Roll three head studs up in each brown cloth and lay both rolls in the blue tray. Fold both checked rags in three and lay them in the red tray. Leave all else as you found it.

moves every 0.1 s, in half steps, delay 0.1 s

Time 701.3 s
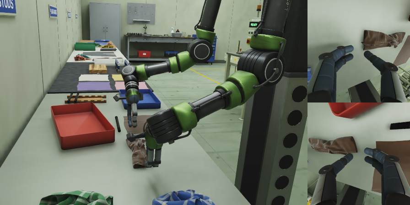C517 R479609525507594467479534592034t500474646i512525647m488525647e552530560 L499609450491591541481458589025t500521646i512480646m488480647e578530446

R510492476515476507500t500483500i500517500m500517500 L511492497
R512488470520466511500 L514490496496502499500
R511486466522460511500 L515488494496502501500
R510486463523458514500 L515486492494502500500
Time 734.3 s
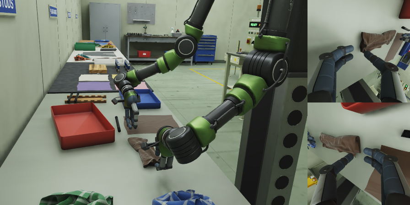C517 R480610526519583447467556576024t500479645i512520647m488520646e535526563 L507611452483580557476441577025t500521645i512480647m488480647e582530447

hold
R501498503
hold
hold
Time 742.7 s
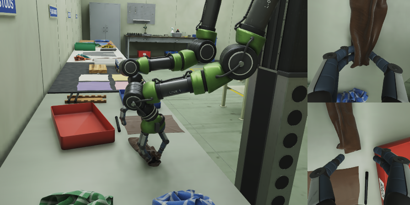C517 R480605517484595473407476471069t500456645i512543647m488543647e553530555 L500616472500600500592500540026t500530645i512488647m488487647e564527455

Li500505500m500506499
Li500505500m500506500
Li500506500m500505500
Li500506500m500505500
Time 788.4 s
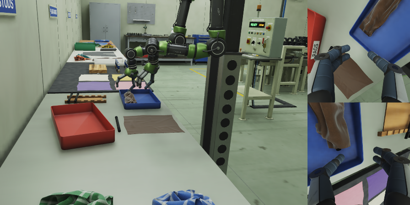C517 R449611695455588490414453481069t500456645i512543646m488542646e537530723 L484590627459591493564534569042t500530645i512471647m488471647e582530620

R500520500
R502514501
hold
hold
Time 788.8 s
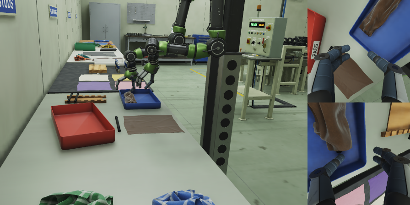C517 R448614695454588490414453481069t500456645i512543646m488542646e536530723 L484590627459591493564534569042t500530645i512471647m488471647e582530620

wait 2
R503500499
R503500497
R503500492
R503498491
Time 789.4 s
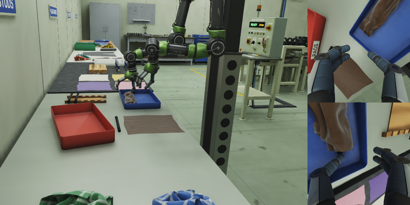C517 R449615694455588490414453481069t500456645i512543646m488542646e536530723 L484590627459591493564534569042t500530645i512471647m488471647e582530620

R503498491
R503498491
R504498489
R504500489499502502500
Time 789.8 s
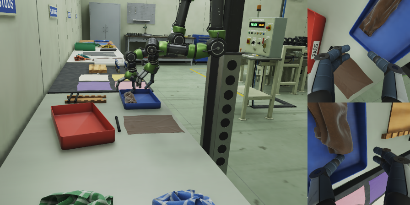C517 R449615693455588490414453481069t500456645i512543646m488542646e536530723 L484590627459591493564534569042t500530645i512471647m488471647e582530620

R504500489
R504500489
R504498489
R504498489
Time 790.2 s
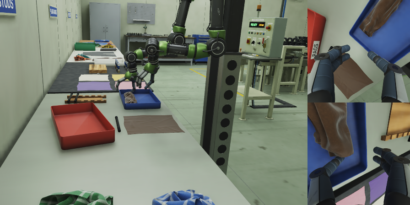C517 R449615691454588490414453481069t500456645i512543646m488542646e536530722 L484590627459591493564534569042t500530645i512471647m488471647e582530620

R504498489
R504500489
R503500491502500501500
R503500492
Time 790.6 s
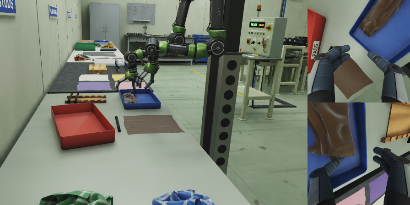C517 R449615689454588490414453481069t500456645i512543646m488542646e536529722 L484590627459591493564534569042t500530645i512471647m488471647e582530620

hold
hold
Rt500499501
hold
hold
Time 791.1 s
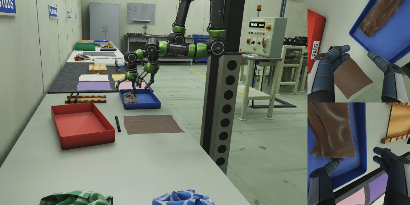C517 R449615689454588491414453481069t500456646i512543646m488542646e536529722 L484590627459591493564534569042t500530645i512471647m488471647e582530620

R501500504 L508490488498496499500
R501500511 L517482474496490499500
R499498516 L529470451495482496500
R498494520 L536460434493478496500
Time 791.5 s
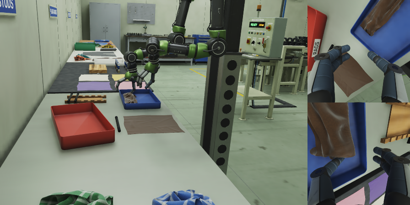C517 R449615689454588491414453481069t500456646i512543646m488542646e536529722 L485588625460591492562534570042t500530645i512471647m488471647e583530620

R498486518 L543454421491474495500
R499476515t500499499 L545450416491472495500
R499456508t500500499 L545450414490470492500
R501436504 L546452412490470492500
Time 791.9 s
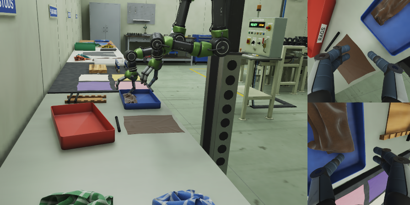C517 R449613692454588491414453481070t500455646i512543646m488542646e537530723 L492581613464592483553535577042t500530645i512471647m488471647e587530622

R499420504 L544454411492472493500
R499418504 L543458415493474496500
R499438504 L531468437495482496500
R501464503
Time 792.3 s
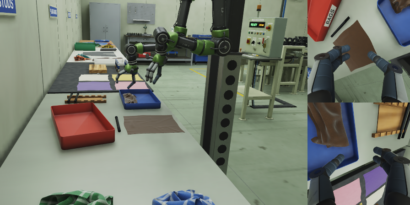C517 R448601692454588491414453481069t500456645i512543646m488542646e539530724 L498574599470592475543537583042t500530645i512471647m488471647e589529624

R501484503
hold
hold
hold
R484472516499502497500t500505500i500496500m500496500 L515490473498494499500m500501500
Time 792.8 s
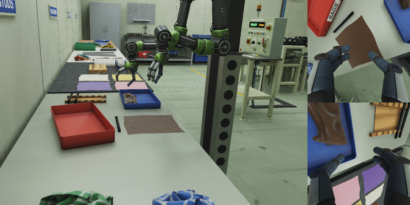C517 R448598693454588491414453481069t500456645i512543646m488542646e540530724 L500573596472592473540537583042t500530645i512471647m488471647e589529625

R467450529499504496500t500512500i500488500m500488500 L520486465497492501500t500496499i500503499m500503499
R467448529499504496500t500512500i500488500m500488500 Lt500500501i500501500m500501500
R479466520t500512500i500488500m500488500 Lt500497500i500503500m500503500
Rt500512500i500488500m500488500 L504496495500498500500t500501500i500499500m500499500
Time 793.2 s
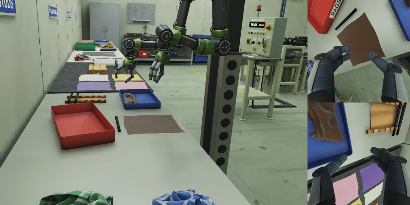C517 R445593696455589491413454482051t500465645i512534647m488534646e537530723 L502571592472592471538538584039t500529645i512473646m488473646e589529626

Rt500512500i500488500m500489500 L503498499i500499500m500499500
Rt500503500i500498500m500498500 Lt500501500
Rt500510497i500492498m500493498
Rt500501500i500498500m500499500
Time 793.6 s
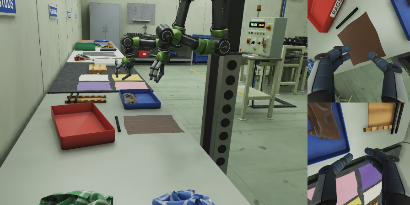C517 R444591697456589491412455483027t500478645i512522647m488522646e536530723 L502571591473592471537538585040t500529645i512472646m488472646e589529626

Rt500509497i500492498m500493498
Rt500499501i500499501m500499501
Rt500503499i500497499m500497500 B502502500
Rt500497502i500502501m500501501 B508508500
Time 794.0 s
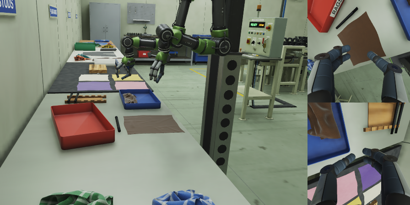C517 R444591697456589491413455483016t500484643i512517646m488518645e536530723 L502571591473592471537538585040t500529645i512472646m488472646e589529626

Rt500502500i500498500m500498500 B517518501
Rt500498502i500502501m500501501 B526528501
Rt500498501 B533536502
B539542502
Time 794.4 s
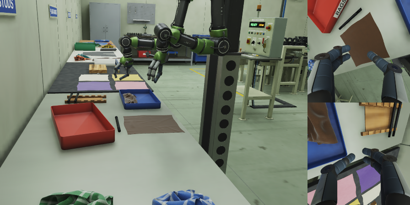C517 R440591691455589491413454483017t500483645i512517646m488517646e531530716 L498570585472591470537539584040t500529645i512472646m488472646e584529619

B543546502
B544548502
B542546502
B538541502
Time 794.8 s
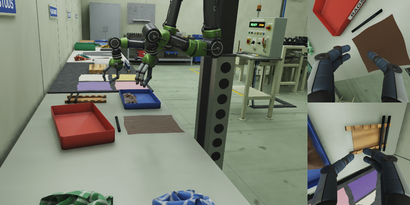C517 R425592666456589491413455482021t500480646i512518647m488518647e517530693 L484571561473592471536538585040t500529645i512472646m488472646e571529597

B533535502
B525527502
B517518501
B507508500
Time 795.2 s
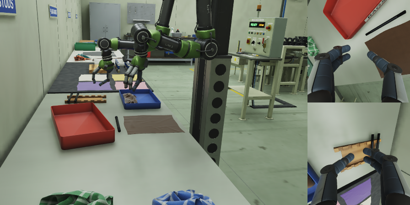C517 R414592647456589491413455481021t500480646i512519647m488518647e507530675 L474572542473592471536538585040t500529645i512472646m488472646e561529579

hold
hold
hold
hold
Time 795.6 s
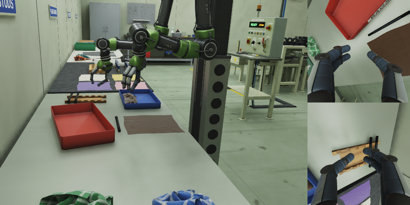C517 R414591645456589491413455482021t500480646i512519647m488518647e506530673 L474571541473592470536538585040t500529645i512472646m488472646e560529577

hold
hold
hold
hold
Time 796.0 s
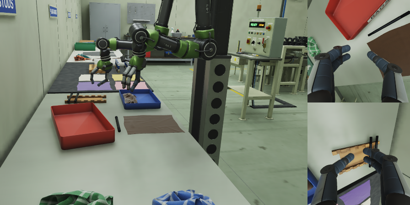C517 R413592645456589491413455482021t500480646i512519647m488518647e505530673 L473571540473592470536538585040t500529645i512472646m488472646e559529577

hold
hold
hold
hold
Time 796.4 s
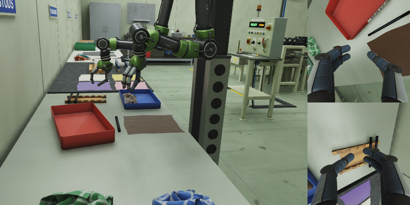C517 R414591645456589491413455482021t500480646i512519647m488518647e505530673 L473571540473592470536538585040t500529645i512472646m488472646e559529577

hold
R502506501e500506500 L502506501e500506500
R504518501e500520500 L504518501e500520500
R504536501e500538500 L504536501e500538500
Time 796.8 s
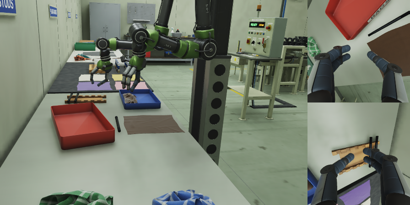C517 R413592645456589491413455482021t500480646i512519647m488518647e505530673 L473572540473592470536538585040t500529645i512472646m488472646e559530577

R502554501e498550499 L504554501e500550500
R502566501e498556499 L502566501e500556500
R500568500e498558499 L500568500e500558500
R502562501e498558499 L500564500e500558500
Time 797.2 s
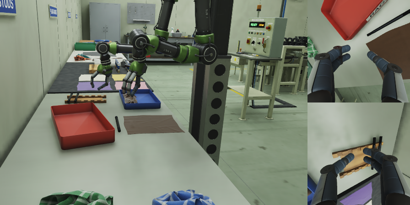C517 R414599645456589491413455482021t500480646i512519647m488518647e505536673 L473579540473592470536538585040t500529645i512472646m488472646e559536577

R502556501e500558500 L502558501e500558500
R502556501e500558500 L504556501e500558500
R502556501e500558500 L504556501e500558500
R502556501e498558499 L502556501e498558499
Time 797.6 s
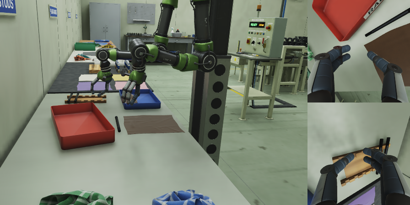C517 R413610645456589491413455482021t500480646i512519647m488518647e505547673 L473590540473592470536538585040t500529645i512472646m488472646e560547577

R502556501e498558499 L502556501e498558499
R502550501e500558500 L500550500e496558499
R502536501e500552500 L502536501e496552499
R502520501
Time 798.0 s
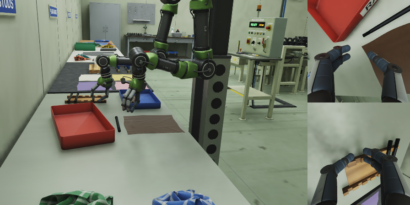C517 R413618645456589491413455482021t500480646i512519647m488518647e505556673 L473598540473592470536538585040t500529645i512472646m488472646e559556577

hold
hold
hold
R501498498t500497501m500499500 L504504489496502501500
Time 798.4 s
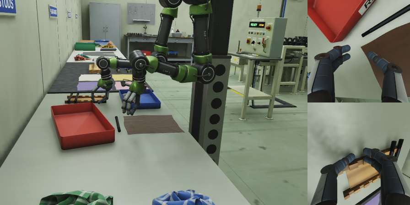C517 R414619645456589491413455482019t500482645i512519647m488519647e505558673 L473600540473592470536538585040t500529645i512472646m488472646e559558577

R501490496499502502500 L510508476489504503500
R502476494 L517512455480506504500
R501462496499502504500t500497501 L524512439473508506500
R493448502498502506500t500499500 L529510425473506504500
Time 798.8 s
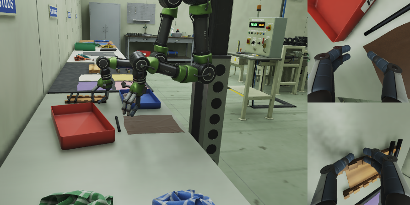C517 R413618645455589491413454482021t500480646i512519647m488518647e505558673 L474601537472590467537542583040t500529645i512472646m488472646e560558578

R479442506497504508500t500501500 L531506420476500503500
R465454511 L529502417481494500500
R453472516500504500500 L528500416483488501500
R442486523501502496500 L528498415485486499500
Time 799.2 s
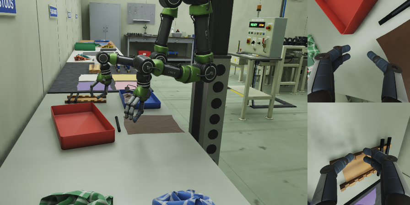C517 R411610645452587491414451484021t500480646i512519647m488518647e505558673 L478602525470585456537553576040t500529645i512472646m488472646e562557581

R434494529502500494500 L528498415487484500500
R425496534503500492500 L528496415488484498500
R419498541503500492500 L529496413488482498500
R410498544503500492500 L529492413488484498500
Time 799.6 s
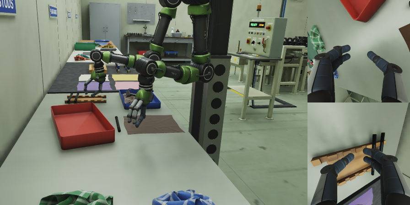C517 R401609649455589491413454484021t500480646i512519647m488518647e495556671 L482602511473581448531558575040t500529645i512472646m488472646e558558581

R404498548503500492500 L529492413488484498500
R410496544501500492500 L525492424490486499500
R426496539 L520492439492488499500
R453496527 L515494461494492500500
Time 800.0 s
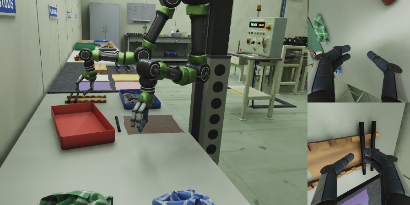C517 R385609656459591492410459484021t500480646i512519647m488518647e476548671 L487601496479578441525563574040t500529645i512472646m488472646e552559579

R476498515 L509496480
hold
hold
hold
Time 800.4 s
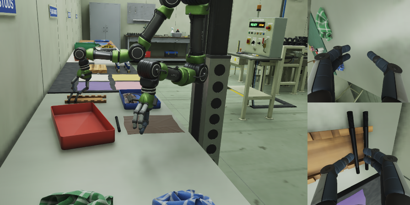C517 R381609659460591492410459484021t500480646i512519647m488518647e473547671 L488600493481577439523564573040t500529645i512472646m488472646e551559578

hold
R500506500501500496500
R498514499503500492500
R494526498505500485500
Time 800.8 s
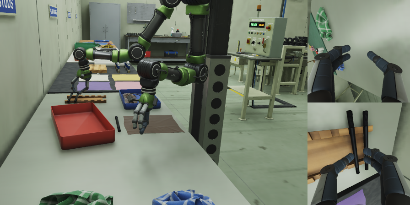C517 R380609659461592492410460484021t500480646i512519647m488518647e472546671 L488600493481577439523564573040t500529645i512472646m488472646e551559578

R494532498504502480500
R494532498504502482500
R498530499
R500526500503500492500
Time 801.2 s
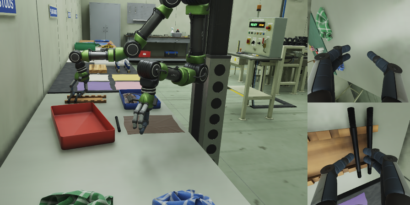C517 R379614659469595495406469483021t500480646i512519647m488518647e465542670 L488600493481577439523564573040t500529645i512472646m488472646e551559578

R502522501
R502514501501500496500
R502510501
hold
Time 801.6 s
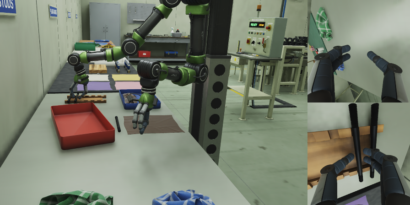C517 R379618659472596496406472483021t500480646i512519647m488518647e462539670 L488600493481577439523564573040t500529645i512472646m488472646e551559578

R500502500
hold
hold
hold
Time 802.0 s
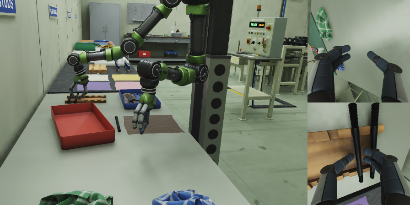C517 R379618659473596496405472483021t500480646i512519647m488518647e461538669 L488600493481577439523564573040t500529645i512472646m488472646e551559578

Rt500505500i500496500m500496500
Rt500506500i500495500m500495500
Rt500506500i500495500m500495500
R502500501500500500500t500501500i500495500m500495500
Ri500495500m500495500
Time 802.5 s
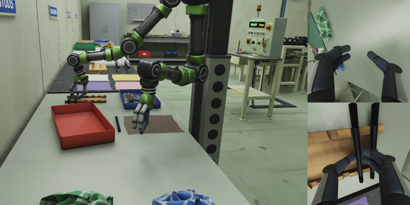C517 R379619659473596496405472483012t500485646i512514647m488514647e461538669 L488600493481577439523564573040t500529645i512472646m488472646e551559578

Rt500505498i500497499m500497499
Rt500514494i500492496m500491496
Rt500522490i500486493m500486493
Rt500522489i500484493m500483492
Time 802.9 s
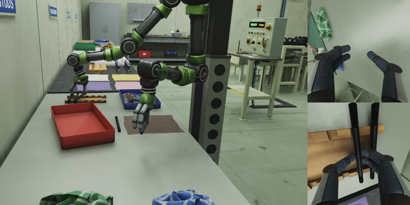C517 R379619659473596496405472483009t500486645i512513647m488513647e460538669 L488600493481577439523564573040t500529645i512472646m488472646e551559578

hold
Ri500484493
hold
hold
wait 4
